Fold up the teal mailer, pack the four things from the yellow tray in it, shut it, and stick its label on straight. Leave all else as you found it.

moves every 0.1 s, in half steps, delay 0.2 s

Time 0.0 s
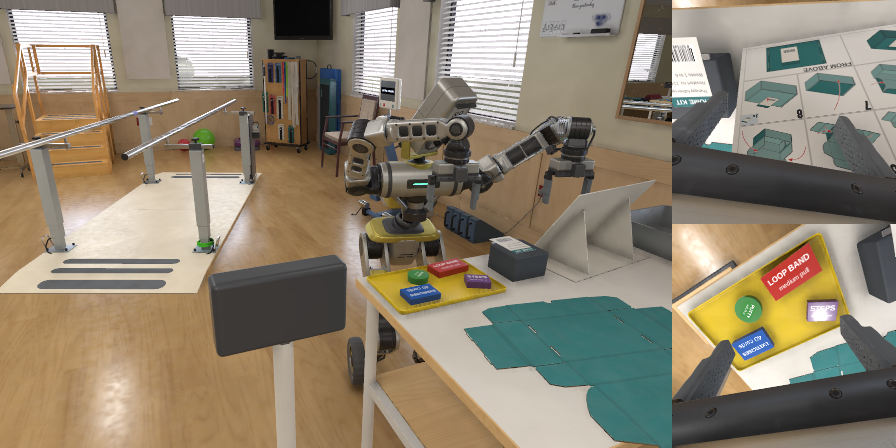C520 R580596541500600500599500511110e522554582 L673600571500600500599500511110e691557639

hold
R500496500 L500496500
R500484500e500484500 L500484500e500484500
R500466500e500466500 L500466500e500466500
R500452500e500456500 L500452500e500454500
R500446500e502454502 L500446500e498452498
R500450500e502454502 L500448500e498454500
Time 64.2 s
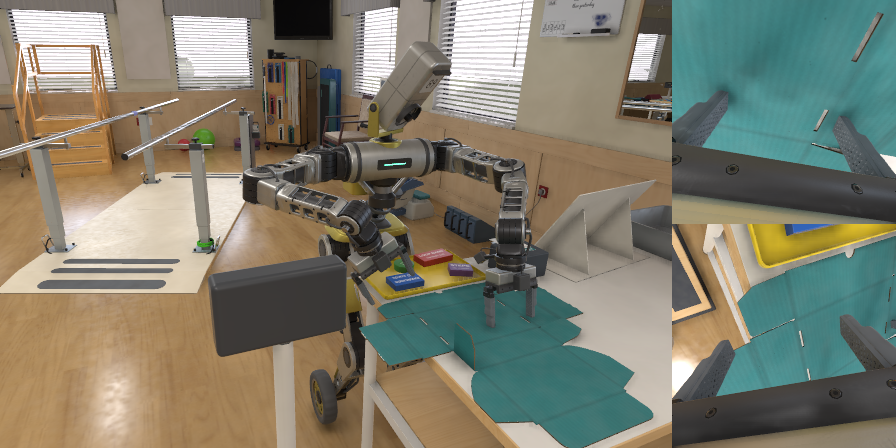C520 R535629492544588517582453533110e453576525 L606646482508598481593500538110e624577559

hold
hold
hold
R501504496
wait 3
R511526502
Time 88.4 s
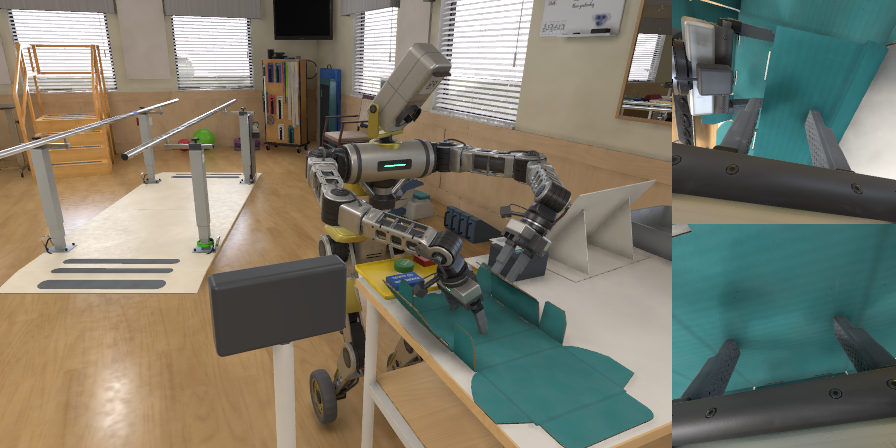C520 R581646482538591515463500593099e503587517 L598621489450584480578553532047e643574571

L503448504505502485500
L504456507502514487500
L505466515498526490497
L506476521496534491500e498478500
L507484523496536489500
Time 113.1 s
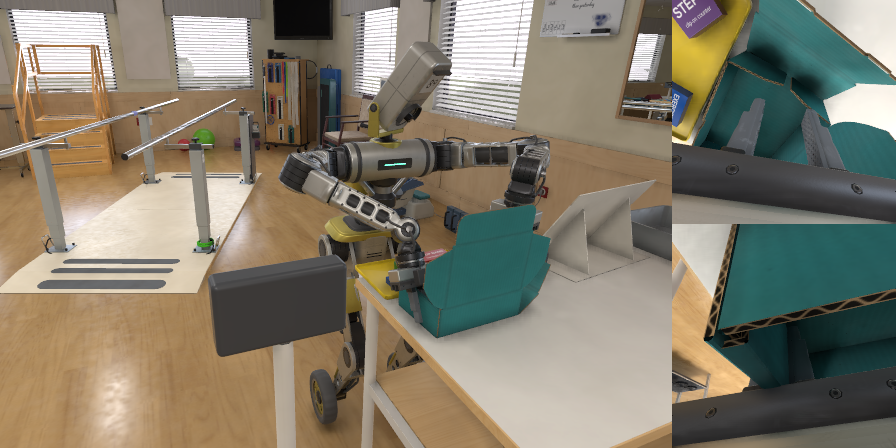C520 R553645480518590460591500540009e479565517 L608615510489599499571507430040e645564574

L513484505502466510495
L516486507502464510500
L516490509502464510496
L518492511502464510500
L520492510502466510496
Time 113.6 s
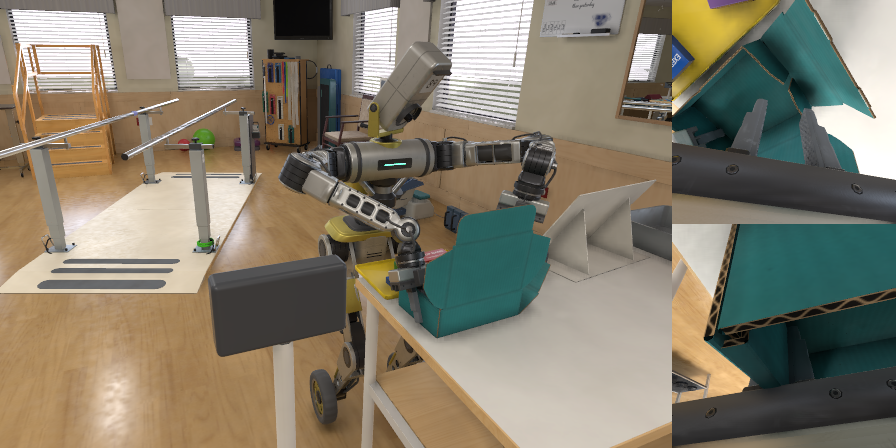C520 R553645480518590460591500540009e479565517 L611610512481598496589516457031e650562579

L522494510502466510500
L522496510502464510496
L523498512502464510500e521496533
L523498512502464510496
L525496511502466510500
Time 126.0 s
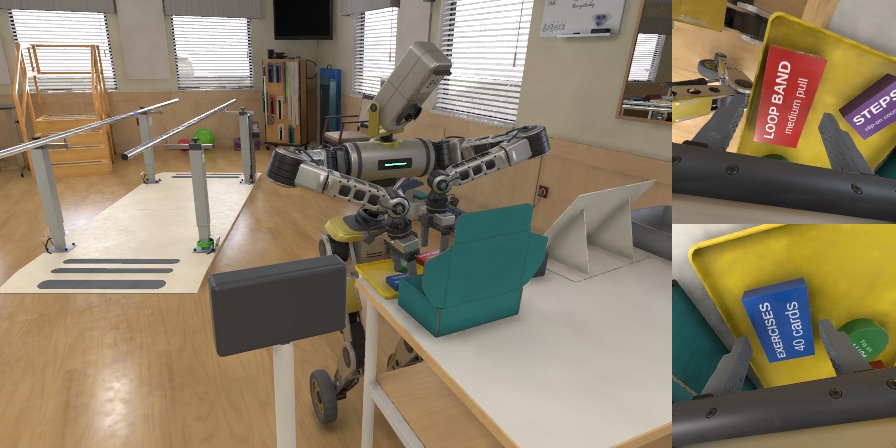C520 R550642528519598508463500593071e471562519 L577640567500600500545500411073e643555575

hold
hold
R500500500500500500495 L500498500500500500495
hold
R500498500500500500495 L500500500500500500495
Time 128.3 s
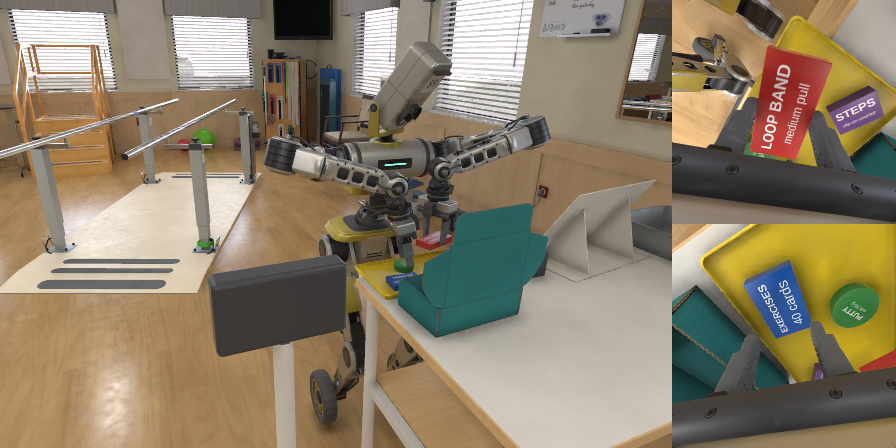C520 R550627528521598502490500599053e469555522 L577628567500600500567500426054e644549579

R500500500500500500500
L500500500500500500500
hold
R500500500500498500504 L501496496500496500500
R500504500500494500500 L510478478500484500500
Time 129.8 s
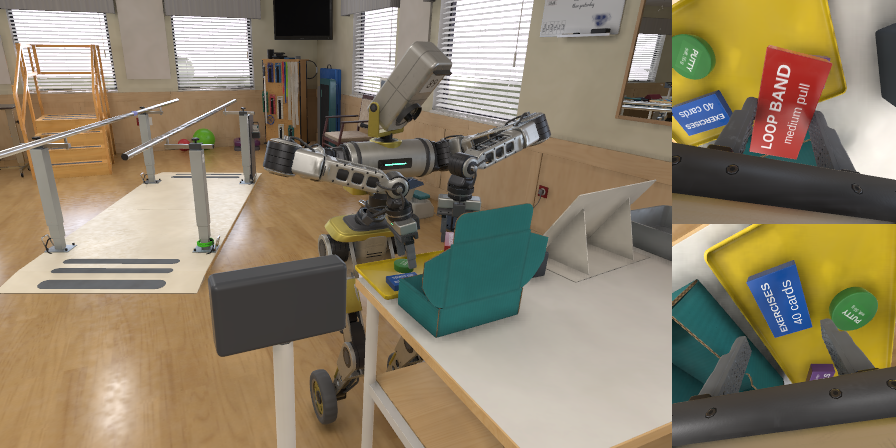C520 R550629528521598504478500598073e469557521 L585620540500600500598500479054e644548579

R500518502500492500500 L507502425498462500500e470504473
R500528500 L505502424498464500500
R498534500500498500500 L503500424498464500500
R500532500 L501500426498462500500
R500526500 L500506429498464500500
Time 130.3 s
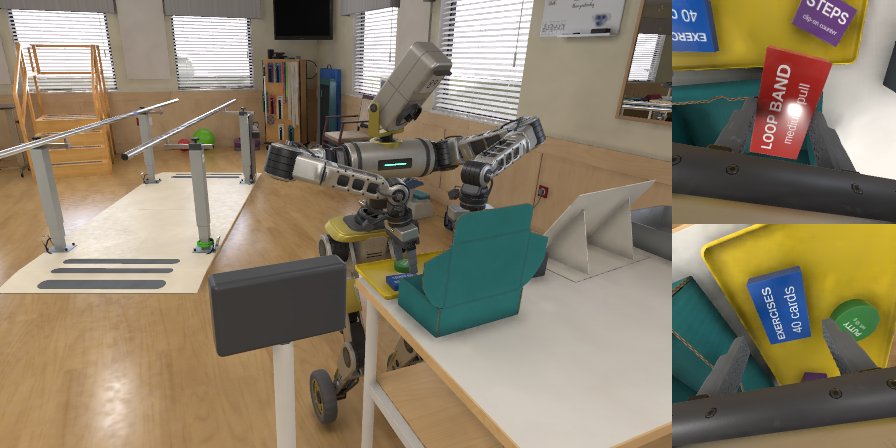C520 R550633528520598506470500595076e469560521 L588621520501600499599500514054e636550572

R500524500e505506497 L501526445498474498500
R500524500e505506497 L501550463498484498500
R500522500e505508497 L500578482
R500520500500500500497e504508497 L499594494
R500518500 L500578500
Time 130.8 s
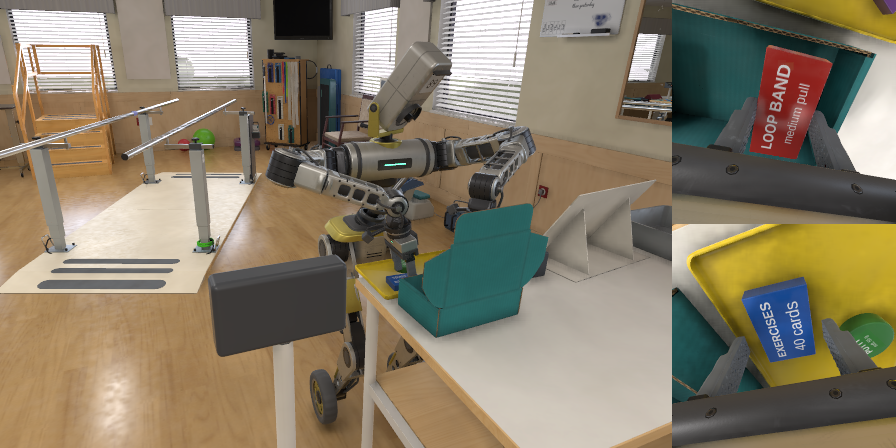C520 R550641528520598506470500595076e471563519 L588626504501600498592500540054e627556564

R500514500500500500495 L500548500
R500510500 L500524500e495508495
R500508500 L500512500
L500504500
hold
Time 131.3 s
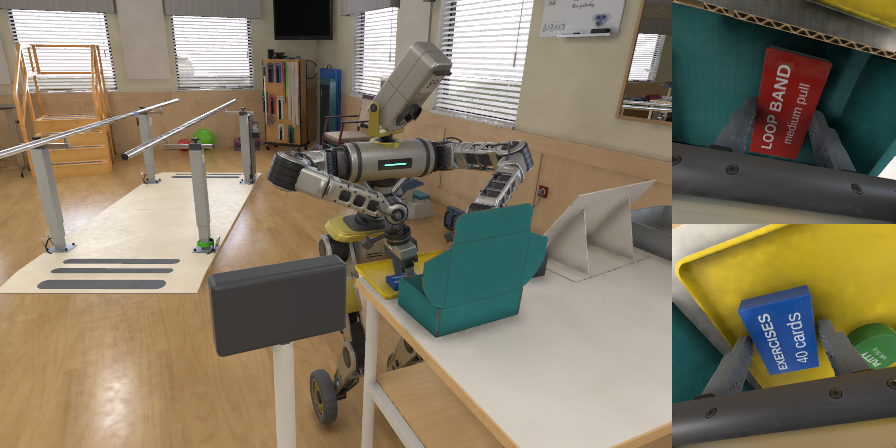C520 R550645528520598506470500595069e472565519 L588643503501600497592500540054e626564561

hold
R500500500500500500495 L500502500500500500515
hold
R500500500500500500495
hold
R500500500500500500495
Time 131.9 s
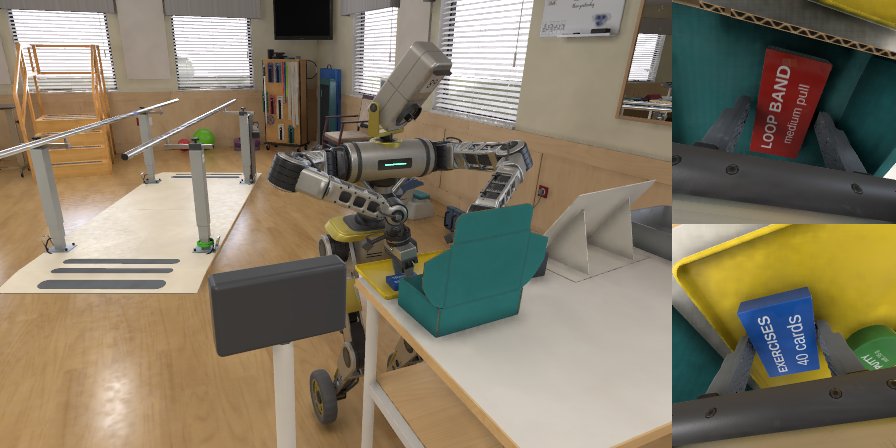C520 R550646528520598506470500595064e472565519 L588644503501600498592500540069e626565561

hold
R500500500500500500495
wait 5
L500498502
hold
hold
R500494500 L500494500
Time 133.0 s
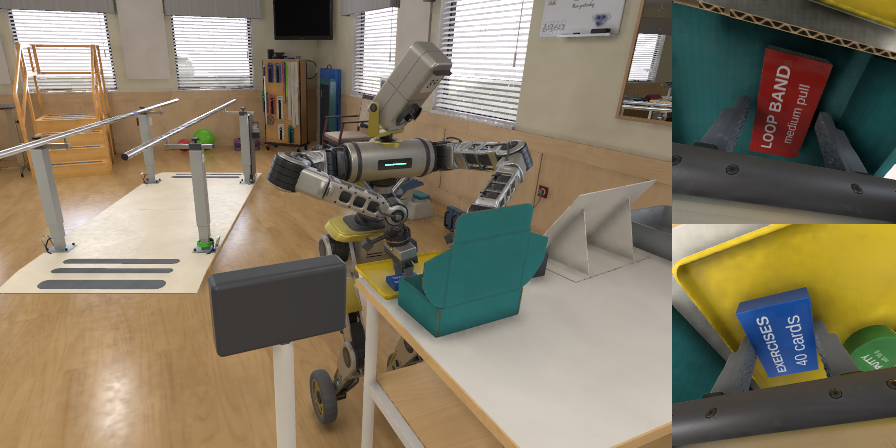C520 R550645528520598506470500595058e472565519 L588643503501600498592500540069e626564561

R500466500500502500500 L498458502
R498438498500506500500 L498416509
R495430497500520500500 L502398518500502500500e515442524
R493440497500532502500 L508408531500506500500e523442532
R493450493500538502500 L527438554500516500500
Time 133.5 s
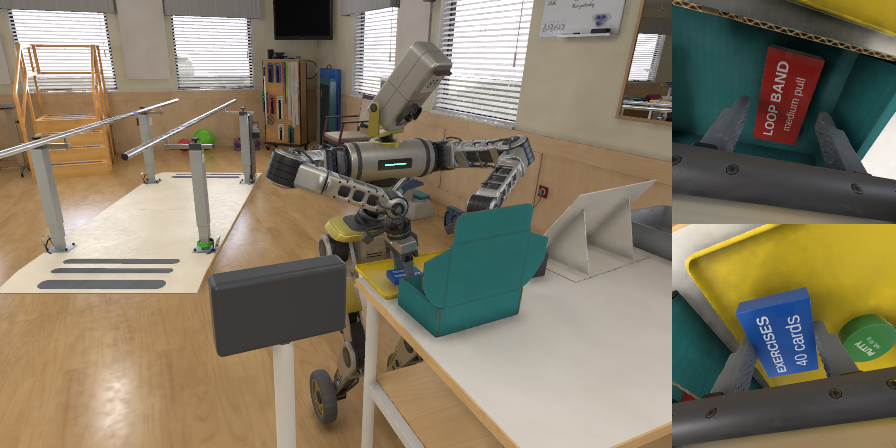C520 R550639528520598506472500596058e470562520 L588634504501600498592500540069e627560563

R496454489500538500500e488470513 L542468577500528500500
R498460482500540500500e494470511 L543488591498534500500
R502468477500540500500 L530498598498534500507
R506476468500538500500 L508504602500534500500
R509482462500538500500 L490508604500534498505e536490548
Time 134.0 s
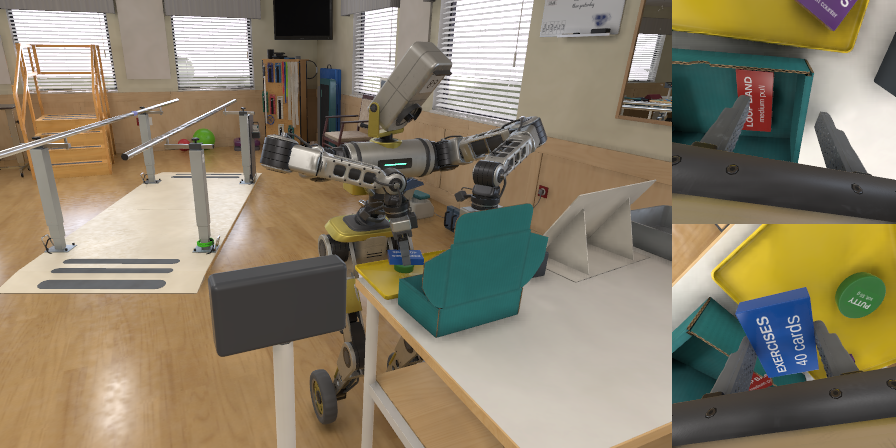C520 R548625525521598499505500600058e467554523 L595620520500600496597500523069e641549576

R512490457500538500500 L476512603500534498500e524490536
R515496452500538500500 L472514593500530500500e518494527
R518498449498540500500 L481510559500520502500
R520500449498540500500 L494504522
R523500451500538500500
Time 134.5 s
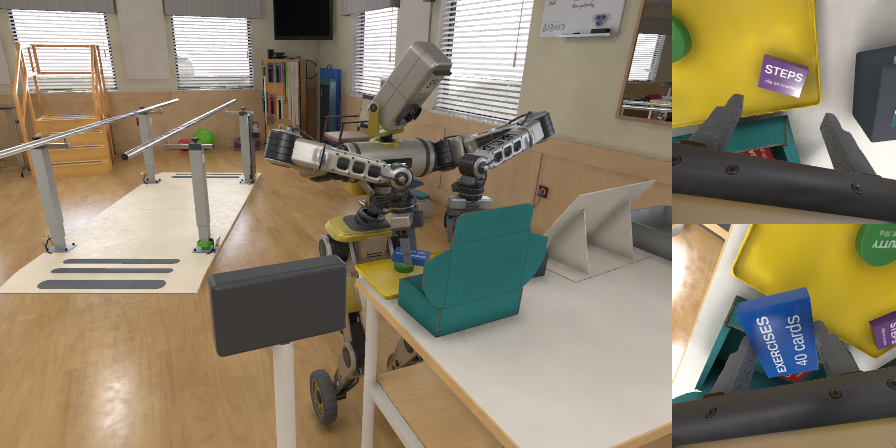C520 R551621515519598492540500592058e470551523 L593622547500600494600500493081e651547588

R525500454500538500500
R530500457500538500500
R532500459500538500500e548492496
R534500458500540498500
R537500460498540498500
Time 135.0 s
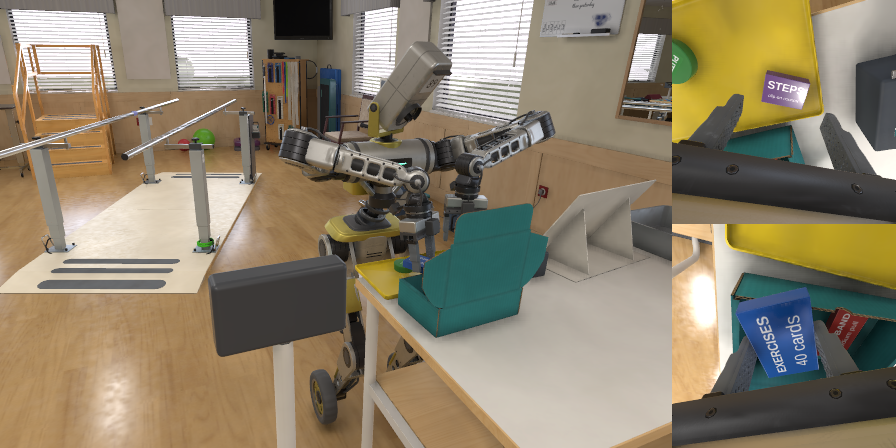C520 R557621502514598486570500572058e480551521 L592622549499600495599500489081e651547589

R535506462498538500500
R534512465500534500500
R522538475500520500500
R510566488
R501586496e514536491
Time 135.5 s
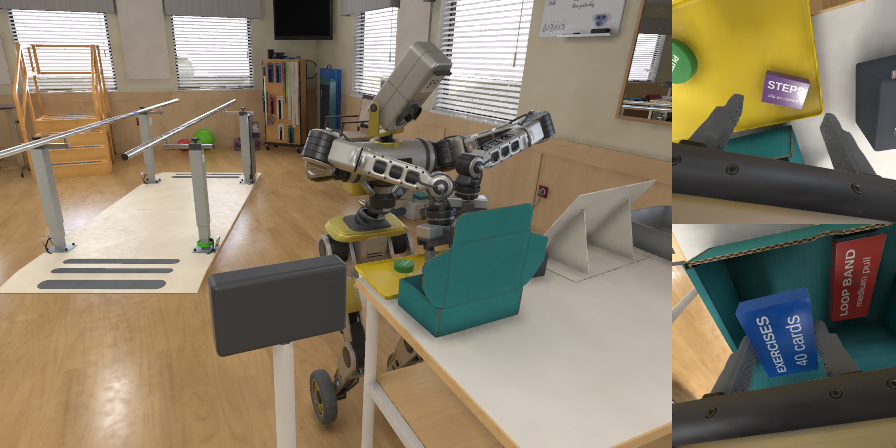C520 R567623492509598482590500543058e494552520 L592622549499600495599500490081e651547589

R500586500e514538491
R500568500e511530494
R500546500
R500524500
R500512502500502500515
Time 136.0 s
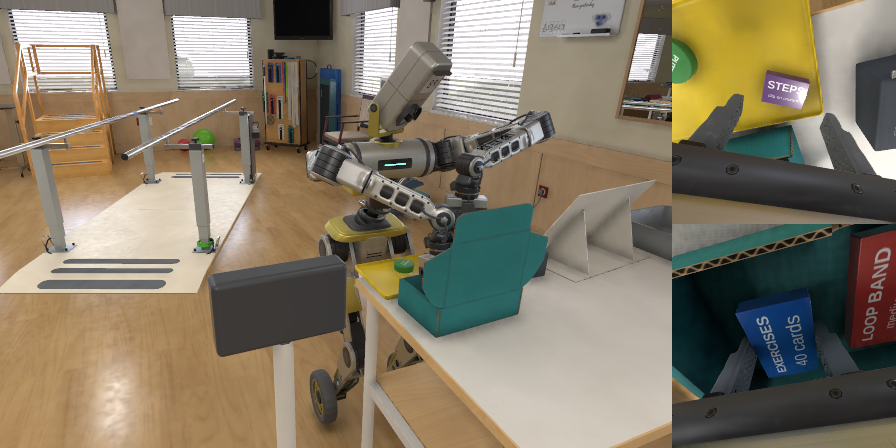C520 R568642490508598481591500541058e499561518 L592622549499600495599500490081e651547589

R500504500
R500502500500500500500
hold
hold
hold
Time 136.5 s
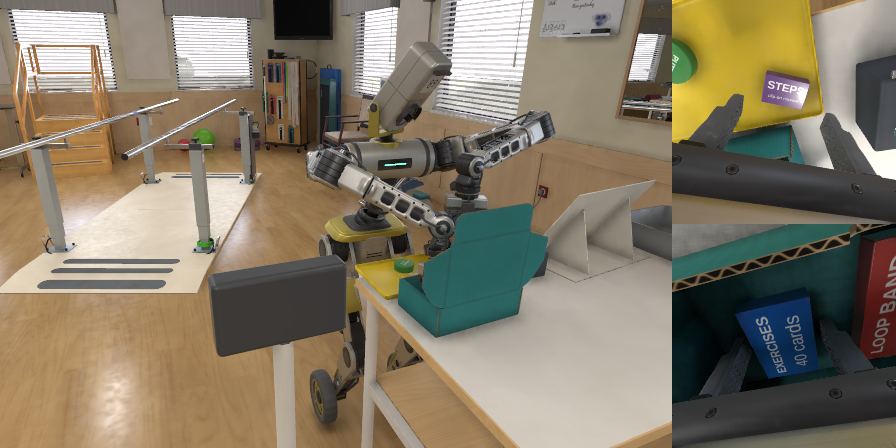C520 R568646490508598481592500540073e499563517 L592623549499600495599500490081e651547589

R497454505
R496408509 L500502500
R495388515e475438515 L499514496
R489400527502498502500e473442518 L500530490
R476430554505490503500e462452516 L500540488
R461462581505482505500e451466512 L500544488
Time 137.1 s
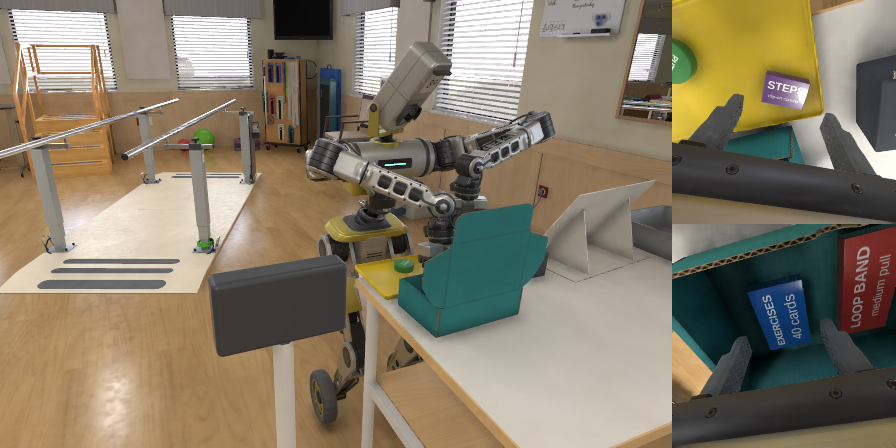C520 R567631492509598481592500540073e496555519 L592624549499600495599500490081e651548589

R455484599507480505500e451474512 L500546488
R455490601507480505500e456478513 L502544487
R460496604507480505500e466480513 L500538492
R465500607509480504507 L499532496
R473506609509480506500 L500528498
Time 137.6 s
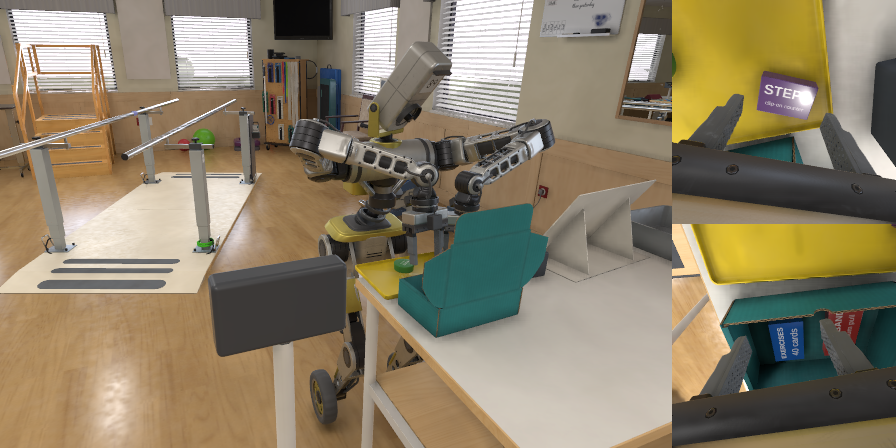C520 R558620513508599486585501553073e484545523 L592635546499600495599500490081e650553583

R481512608507480507506 L502526500
R487514609507480505500e525488503 L502524500
R489514606507480505500e531486504 L500520500500500500497
R488512584507482503500e529490504 L498514500
R489508557504486501500 L500508500
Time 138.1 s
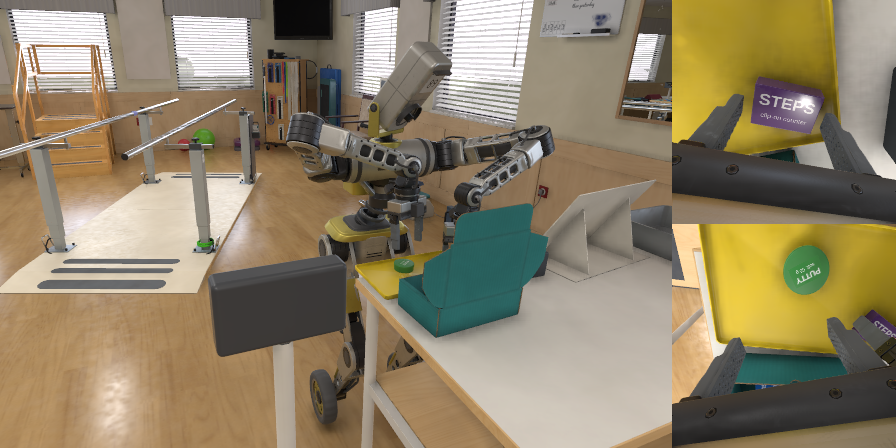C520 R551621541505600493574501568086e483542525 L592643545499600495599500490081e649557581

R494504530502492500500 L500504500
R498502511500496500500
hold
L500500500500500500495
hold
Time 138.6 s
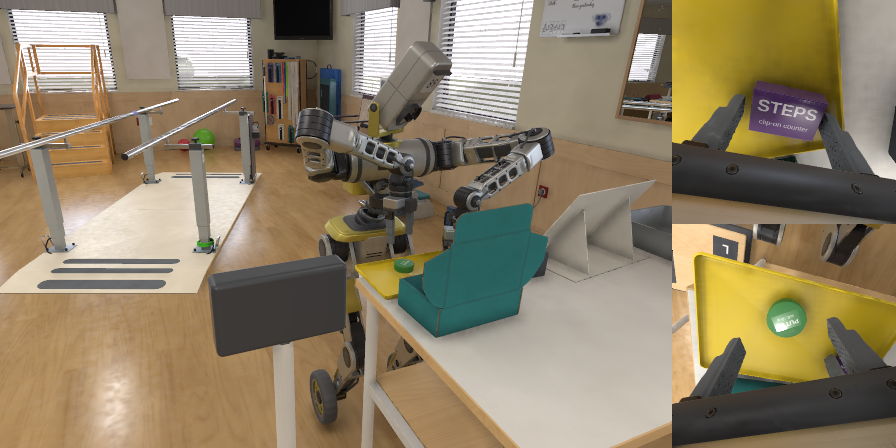C520 R549623555504600496566500575086e488540525 L592645545499600495599500489078e649558580

L500500500500500500495
hold
L500500500500500500495
hold
L500500500500500500495
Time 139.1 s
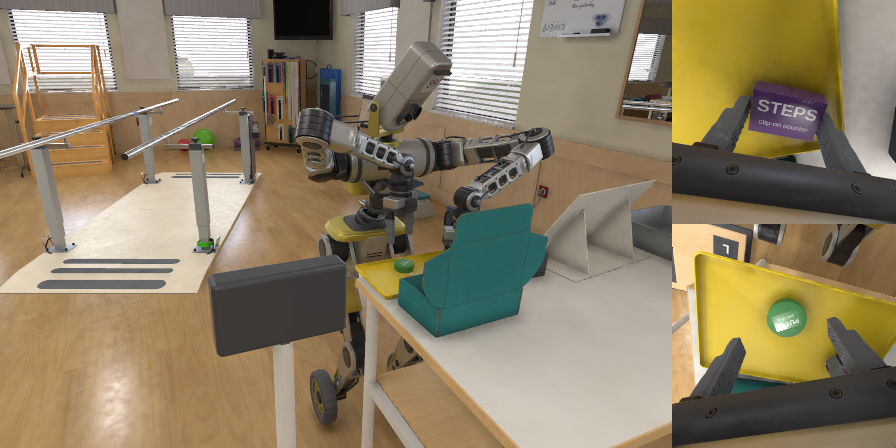C520 R549623555504600496566500575086e488540525 L592645545499600495599500489068e649558580

hold
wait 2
L500464500500498500500
L500426498500494500505
L500402492500484498500e497446525
L498402480500474498500e489448516
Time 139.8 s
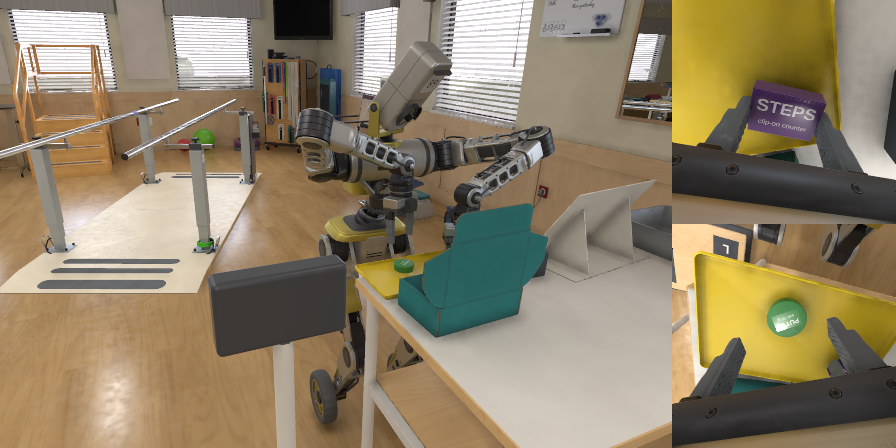C520 R549623555504600496566500575086e488540525 L592640545499600495600500491064e649557581

L493424446500468500500e476466493
L491456416502468502500e460486465
L489482396502470500500e451500449
R502502500 L488494390500470500500e446510444
R505518497 L490502388498470500500
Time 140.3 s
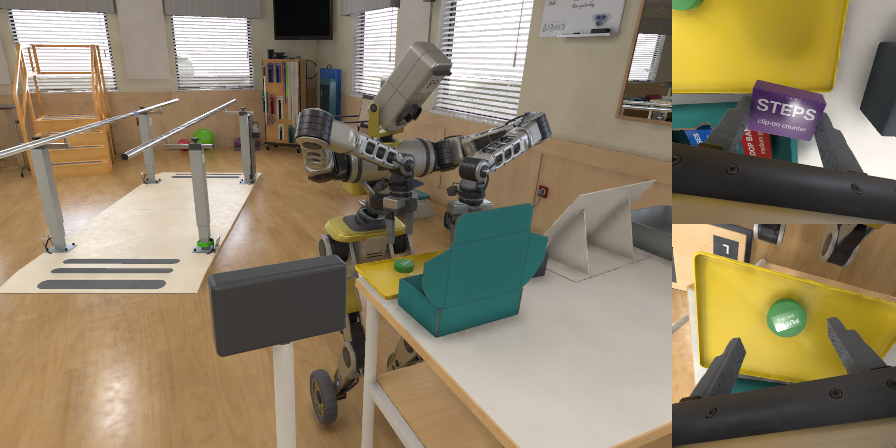C520 R549623555504600496566500575086e488540525 L591621532501600496599500516063e645547581

R509536492 L494508391498472498500
R514554487 L498522409498478498500
R516566487 L499540435498486498500
R512564489 L501566465498492500500e479538476
R507554494 L502580487e491538484
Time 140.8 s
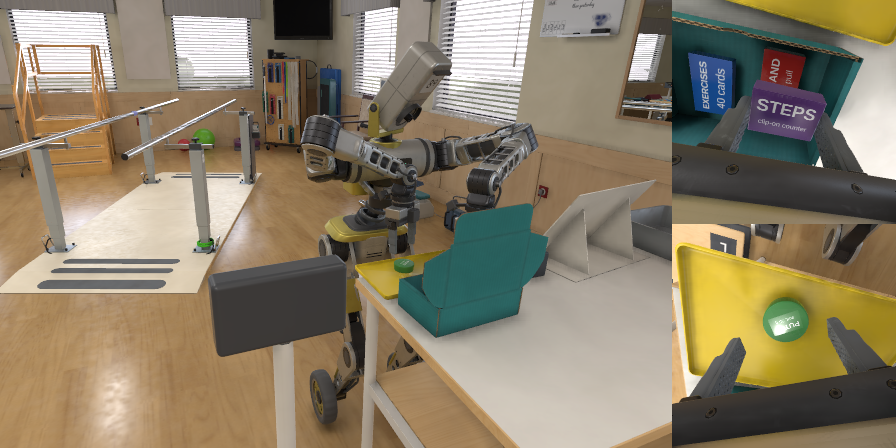C520 R551632553504600496566500575086e492544523 L589624505502600496592500539063e630553566

R502544498 L502570498e498532490
R500536500500500500495 L500548500
R500524500 L500526500
R500512500500500500495 L500512502
R500504500
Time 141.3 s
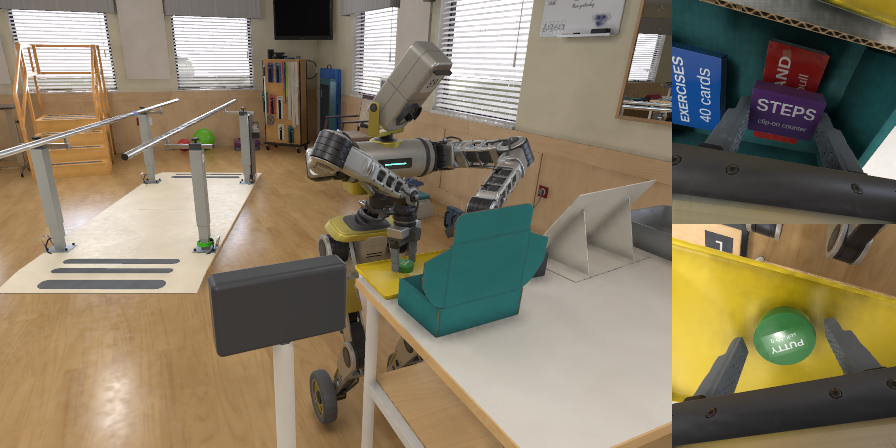C520 R552644552504600496566500575081e498552520 L589640502502600495591500541063e627562562

R500500500500500500496
R500500500
R500500500500500500495 L500502500500500500514
hold
R500500500500500500495
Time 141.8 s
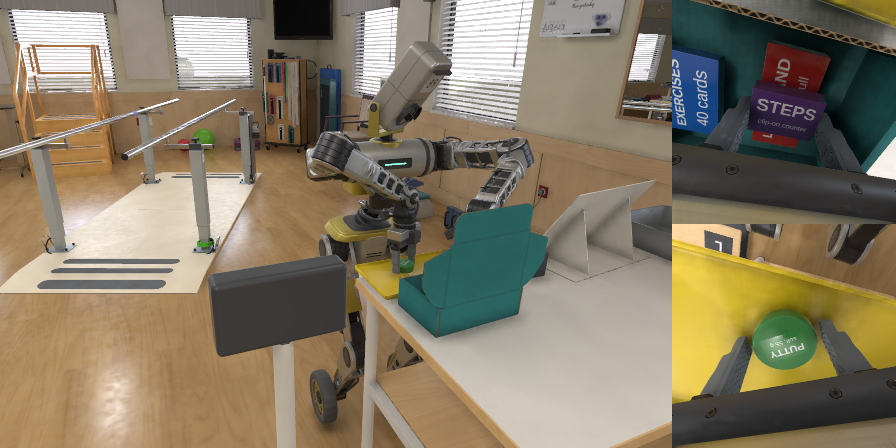C520 R552645552504600496566500575066e499553520 L589640503502600495591500541063e627563562

hold
R500500500500500500495
hold
R500500500500500500495
hold
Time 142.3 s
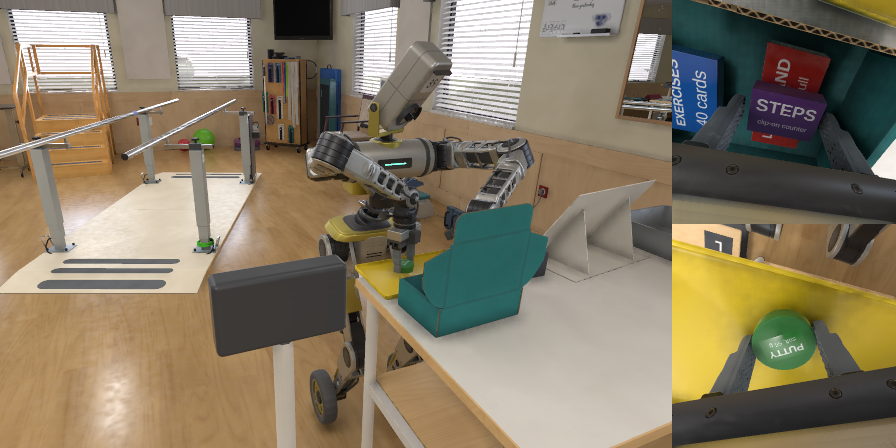C520 R552645552504600496566500575059e499553520 L589641503502600495591500541077e627563562

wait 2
R500470500 L499456504
R498438498500502500500e474458513 L498416509500500498495
R484414491500508500500e447446519 L504406520493500497500
R471410475500514500500e423454522 L512426530489500494495
R473420446500518500500e418472519 L524454540480500490500
R484440422500522500500e435488513 L532476549473500487495
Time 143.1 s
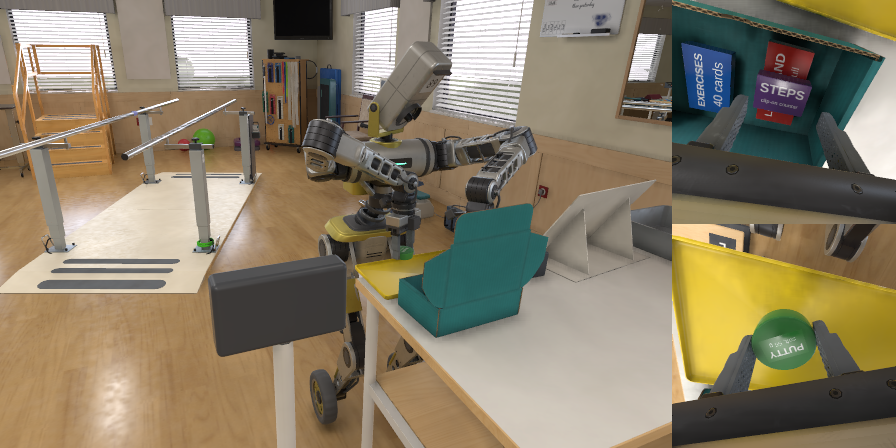C520 R550632550504600496569500573059e493546522 L589625505503600492591500541067e629555565

R501466404500522502500 L539488553469500486500
R514488395500518502500 L539494553469500486495e538458558
R523498393498518500500 L535512540471500488500e527474542
R532500394498518498500 L527532523478500490495e516496519
R540502396498518500500 L518556500487500495500e504520491
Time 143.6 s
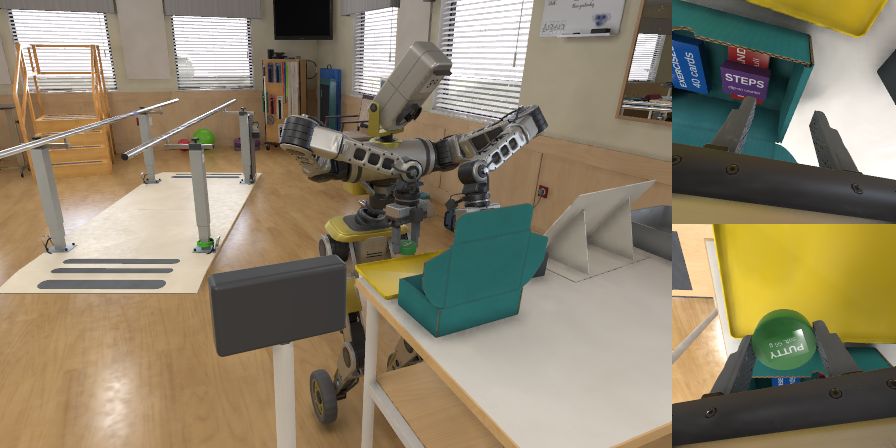C520 R549621527503600497581500559059e479544524 L598620518515593466591500541057e640542579

R549504400500518500500 L513570481493500497495
R556504405498518500500 L509566476e502550469
R557506411498516500500 L508552478498500498495e510556478
R547522431498512498500 L509542482e507544484
R532546455498508498500 L507536484500500500495
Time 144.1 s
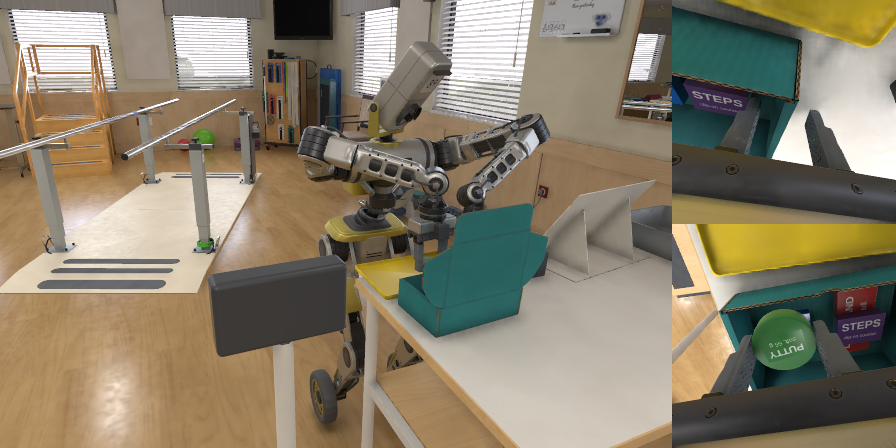C520 R561621501502600496589500545059e490550521 L602635516519589458591500541042e642548577

R516568476 L504522489
R507578493e519536492 L501508496500500500495
R502566500
R500544502 L498500502500502500495
R500524502
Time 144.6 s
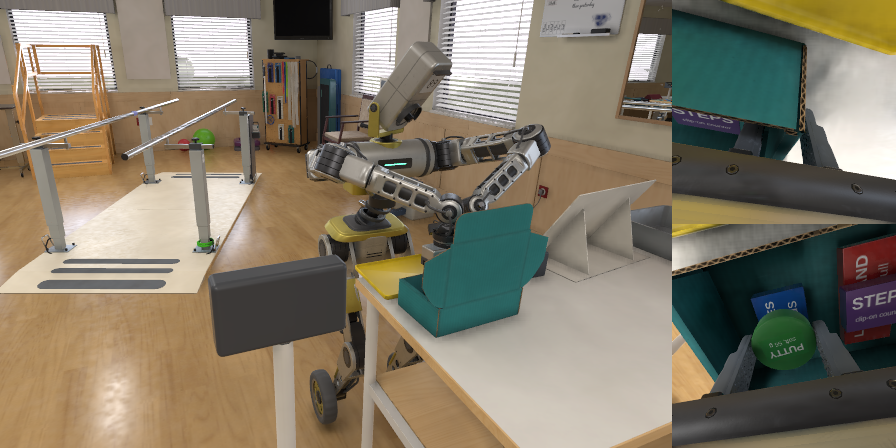C520 R567636492502600495592500540059e501559518 L604641513519588457591500541032e642555574

R500514502500500500515 L500500500500500500495
hold
hold
hold
hold
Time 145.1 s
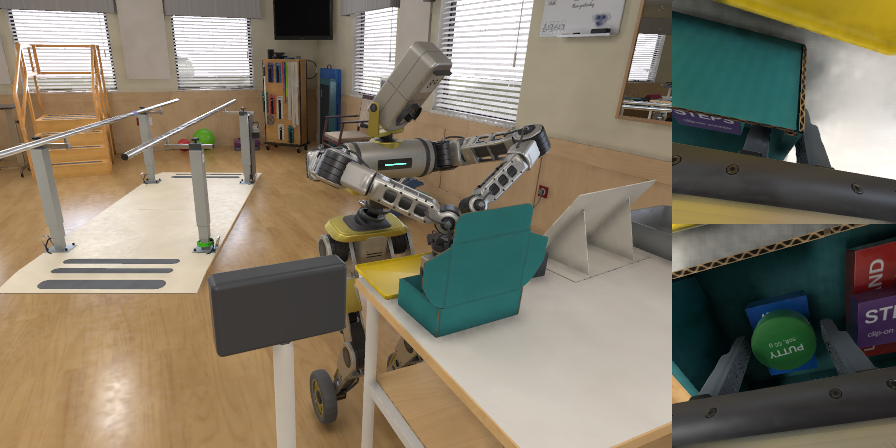C520 R567641492502600495592500540074e501562518 L604641513519588457592500540022e642555574

hold
R499454504 L500500500500500500488
R496412509 L500500500500500500478
R494396511496496501500e484442513
R494410511491492504500e491440518
R496426511483486507500
R498440511478480511500
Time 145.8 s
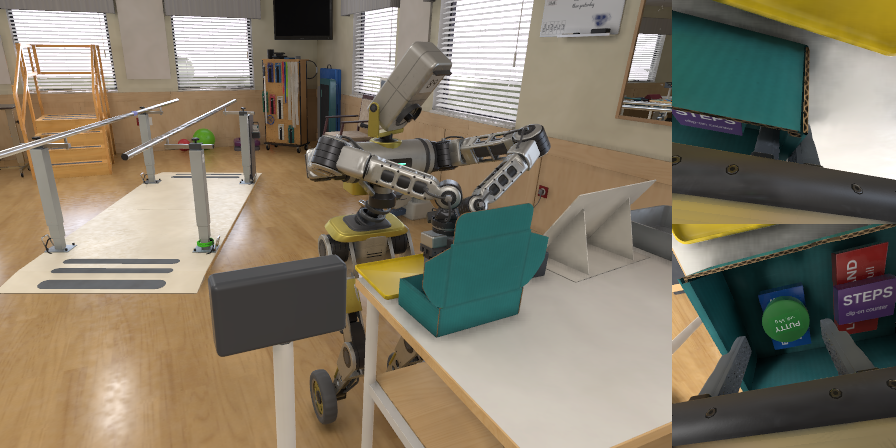C520 R566624494502600493591501542074e498555519 L604641513519588457592500540009e642555574

R498446511474478513500
R498446509472478514500
R498446509472478512500
R499446506472476512500e504456528
R502448502472476512500e506458527
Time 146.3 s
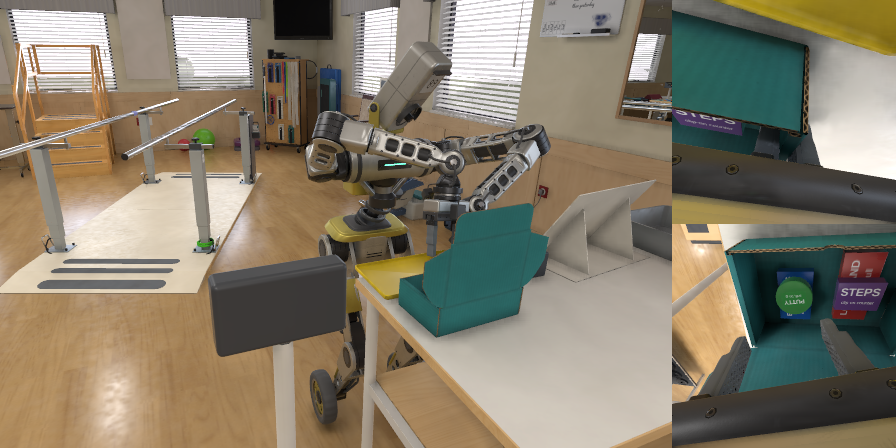C520 R565608497495595470581521555074e498542525 L604641513519588457592500540009e643555574

R504448499472478512500e505462525
R505448497474478511500e505466525
R509448494474478511500
R510448490472478512500
R510446488472478512500
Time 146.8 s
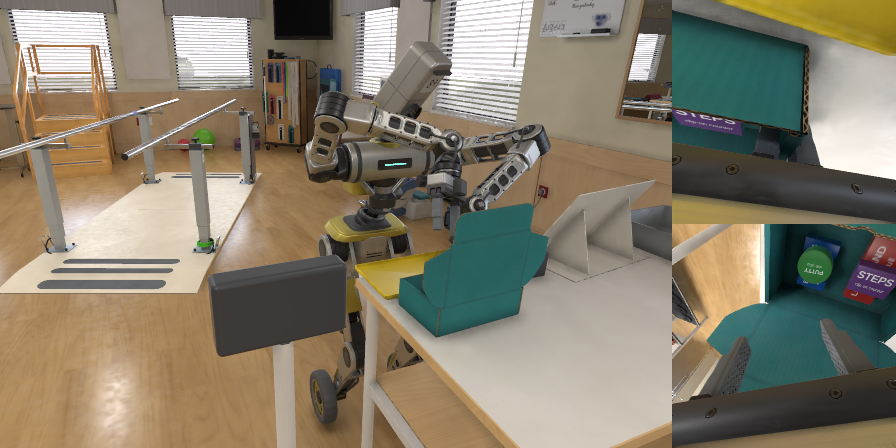C520 R566594497495584446564544562074e499531532 L604641513519588457592500540009e642555574

R510448488472478512500
R512448487472476512500
R513448485472476512500
R511448485474478511500e497478523
R511450485474478511500
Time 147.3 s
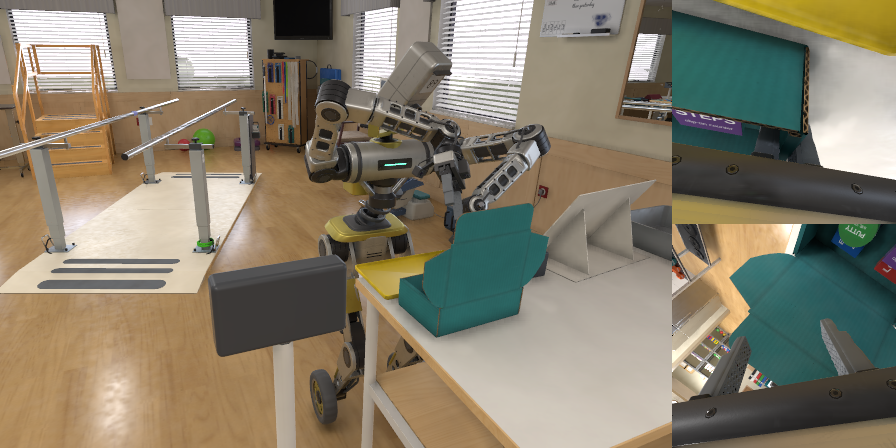C520 R569580494500567425545567559074e500525537 L604641513519588457592500540009e642555574

R511450485472478512500
R513454481472478512500
R514460477472478512494
R515470473472478512500
R518478466472476512486
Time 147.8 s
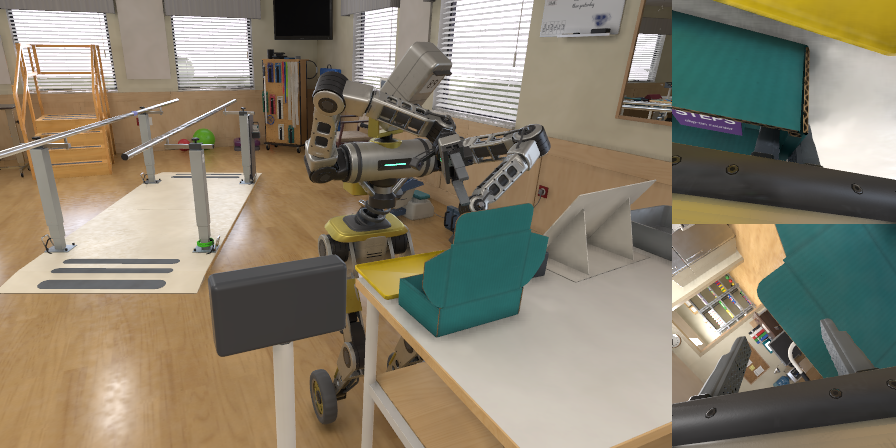C520 R573567489511546412526584547074e498520542 L604641513519588457592500540009e643555574

R520486459474476511500
R520492457474478511491e500508490
R521498453471478510500e500516482
R523500452471476510491e493532465
R520504449472476512500e487544456
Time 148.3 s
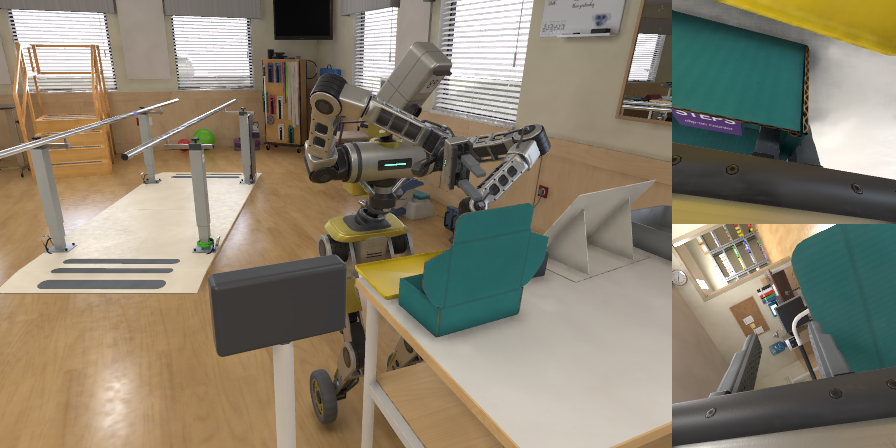C520 R578562479526525407508596528050e497521541 L604641513519588457592500540009e643555574

R519502453474478511500e483548455
R512502471483486507500e488534470
hold
hold
hold
